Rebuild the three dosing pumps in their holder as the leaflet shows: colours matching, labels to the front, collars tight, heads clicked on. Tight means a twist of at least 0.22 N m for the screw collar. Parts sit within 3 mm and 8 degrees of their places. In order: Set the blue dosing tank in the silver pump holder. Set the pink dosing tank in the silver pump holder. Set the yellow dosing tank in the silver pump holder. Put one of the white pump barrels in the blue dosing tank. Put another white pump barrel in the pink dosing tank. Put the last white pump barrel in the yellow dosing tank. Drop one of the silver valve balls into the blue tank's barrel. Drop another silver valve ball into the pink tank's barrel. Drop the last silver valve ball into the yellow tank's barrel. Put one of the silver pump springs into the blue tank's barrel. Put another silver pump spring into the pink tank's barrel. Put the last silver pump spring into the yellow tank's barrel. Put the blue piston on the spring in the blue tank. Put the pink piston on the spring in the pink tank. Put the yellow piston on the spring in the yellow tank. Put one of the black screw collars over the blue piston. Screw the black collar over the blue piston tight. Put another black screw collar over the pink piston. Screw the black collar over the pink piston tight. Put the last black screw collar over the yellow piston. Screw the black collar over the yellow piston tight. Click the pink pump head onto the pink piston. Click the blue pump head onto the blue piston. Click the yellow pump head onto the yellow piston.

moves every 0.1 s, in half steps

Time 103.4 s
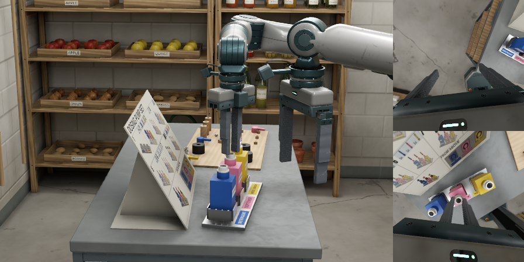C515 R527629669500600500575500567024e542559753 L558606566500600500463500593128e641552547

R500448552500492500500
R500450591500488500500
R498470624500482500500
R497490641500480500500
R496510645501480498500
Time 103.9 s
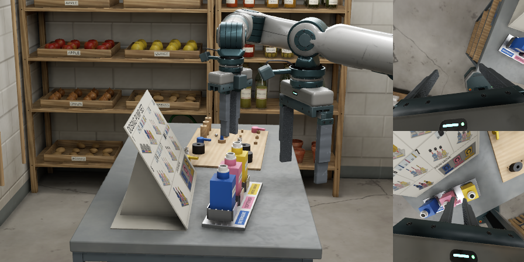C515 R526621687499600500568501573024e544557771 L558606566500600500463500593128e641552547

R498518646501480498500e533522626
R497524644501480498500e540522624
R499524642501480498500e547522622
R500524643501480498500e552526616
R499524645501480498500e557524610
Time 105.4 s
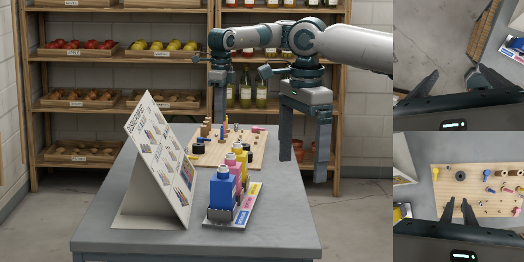C515 R522637778500600499530501595024e584572837 L558606566500600500463500593128e641552548

R497524644502480501500
R497524641502480501500
R499524642502480501500
R498522639502480501500
R498520634502480501500
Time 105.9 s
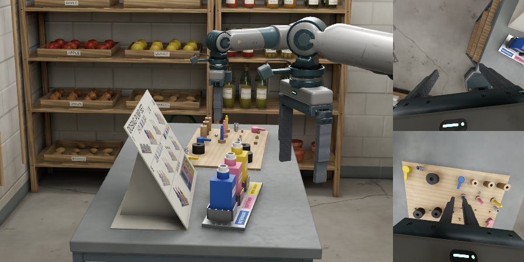C515 R521642808500600499515501599024e598575845 L558606566500600500463500593128e640552548

R500520622503482500500
R500514597503486500500
R502510567502490501500
R502504535
R501500514502498501500
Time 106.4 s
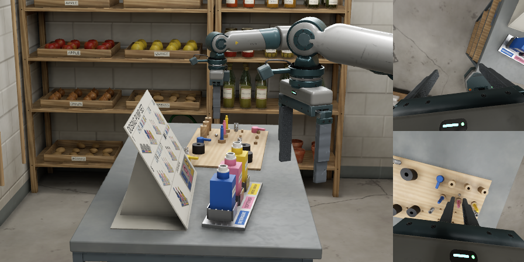C515 R520646827500600499506501600024e604576848 L558606566500600500463500593128e640552548

hold
hold
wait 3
R504496498
hold
R503496497
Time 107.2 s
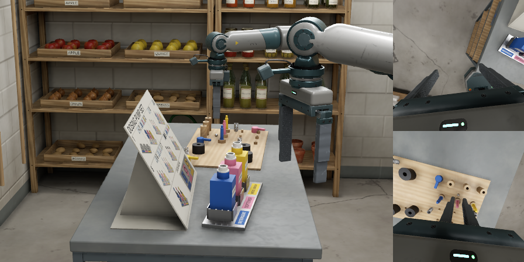C515 R520646828500600500505500600024e603576848 L558606566500600500463500593128e640552548

R503496497
hold
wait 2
R503512500
R503528500
R503554500
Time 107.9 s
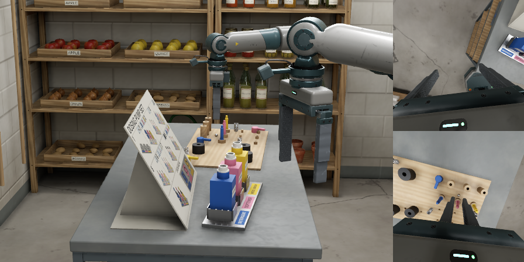C515 R520648827500600500506500600024e603576848 L558606566500600500463500593128e640552548

R503572500
R503570500
R503560500
R503542500
R504530498
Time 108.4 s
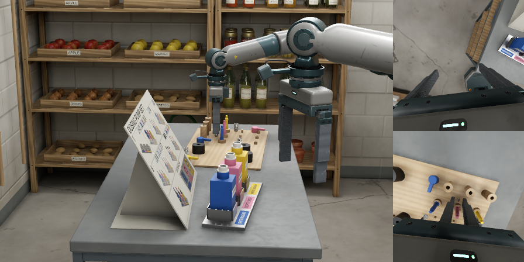C515 R520661827500600500506500600024e602577847 L558606566500600500463500593128e640552548

R504516498
hold
R501500498
hold
R503498500500500500476
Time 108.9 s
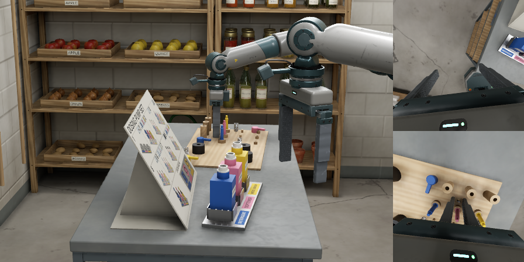C515 R520664827500600500506500600024e602577847 L558606566500600500463500593128e640552548

hold
R503496500
hold
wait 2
R501478498
R501458496
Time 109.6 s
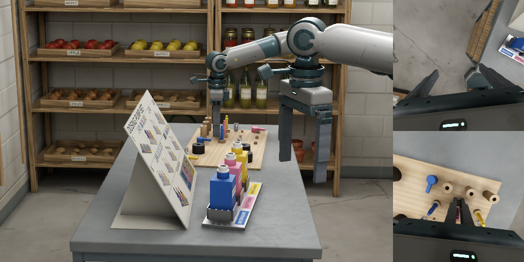C515 R521663828500600500506500600010e602577847 L558606566500600500463500593128e640552548

R498424483
R497400466
R493392440
R490398419
R485416399
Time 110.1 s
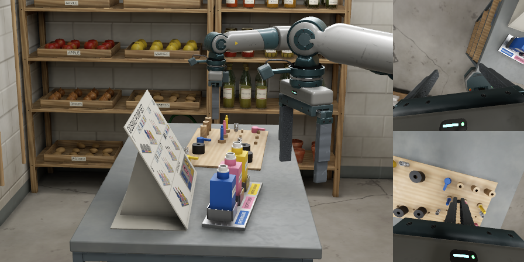C515 R519643817500600500506500600010e600575846 L558606566500600500463500593128e640552548

R481432385
R482448375
R481460370
R481470367e424490450 Le496502502
R484476367
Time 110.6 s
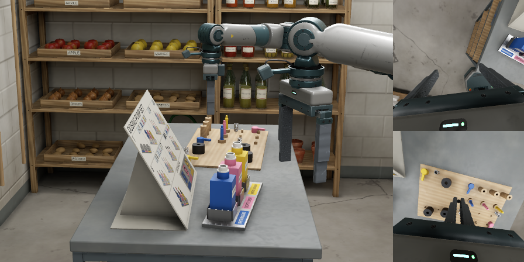C515 R514634791500600500506500600010e587574839 L558606566500600500463500593128e640552548

R485480365
R491482365
R496482364
R505482363
R512482364e433490431
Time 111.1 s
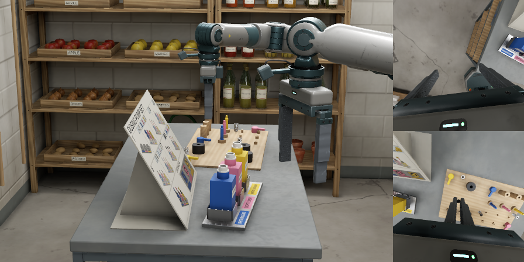C515 R513630763500600500506500600010e572573826 L558606566500600500463500593128e640552548

R518482364e435486428
R523482366e438482425
R529482368
R536482369
R542482371
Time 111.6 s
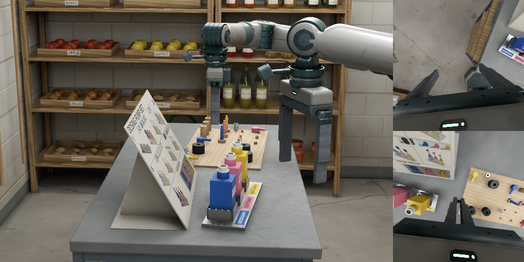C515 R517627737500600501506499600010e559569811 L558606566500600500463500593128e641552548

R547482372
R547484372
R548484371
R548484374e456484400
R546490379
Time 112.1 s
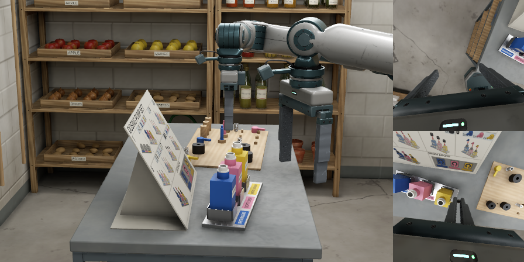C515 R528624708500600501506499600010e549567791 L558606566500600500463500593128e641552547

R542496394
R531508422
R520514451
R511512478
hold
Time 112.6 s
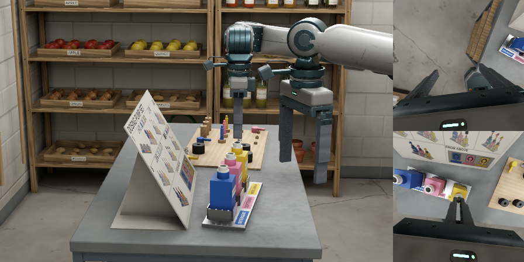C515 R533626694500600500506500600010e545567778 L558606566500600500463500593128e641552547

hold
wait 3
R502500501
R500500503
hold
hold
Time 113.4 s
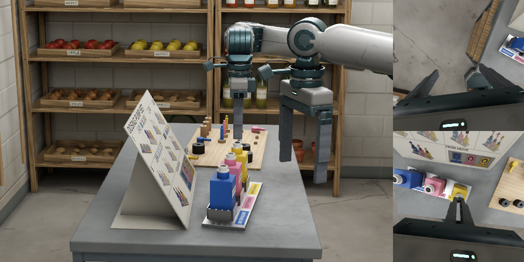C515 R533626694500600500505500600010e544567778 L558606566500600500463500593128e641552547

R500498503
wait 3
R503504503
R503510503
R503516503
R503516503
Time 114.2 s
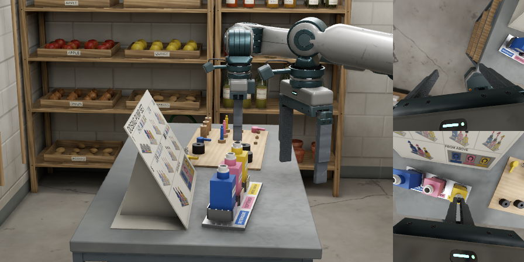C515 R533627695500600500506500600010e545568779 L558606566500600500463500593128e641552547

hold
R502504501500500500514
R502500501
hold
hold
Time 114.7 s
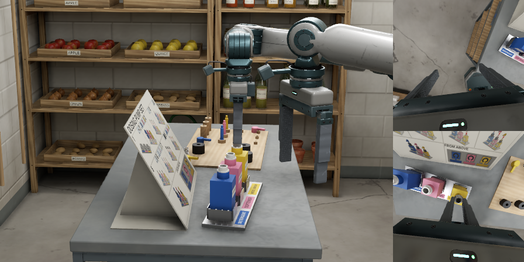C515 R533629695500600500506500600024e545569779 L558606566500600500463500593128e641552547

hold
hold
hold
hold
hold
R499484507
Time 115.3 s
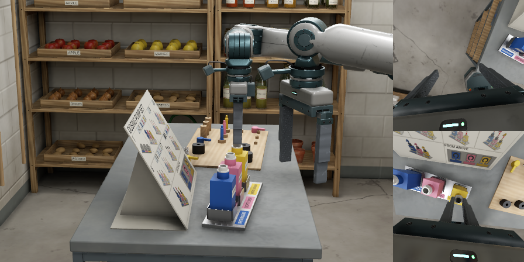C515 R533629695500600500506500600024e545569779 L558606566500600500463500593128e641552547

R492470519500504500500
R476470550500512500500
R462482583500518500504
R450500607500524500500e530502582
R445514619500526500500
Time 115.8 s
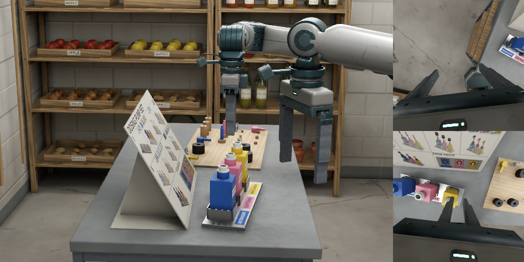C515 R527626706500600500514500599028e548568788 L558606566500600500463500593128e641552547

R444522620500526500500
R443528619500526500500
R444528617502526501500
R443528619502526501500
R445528619502526501500
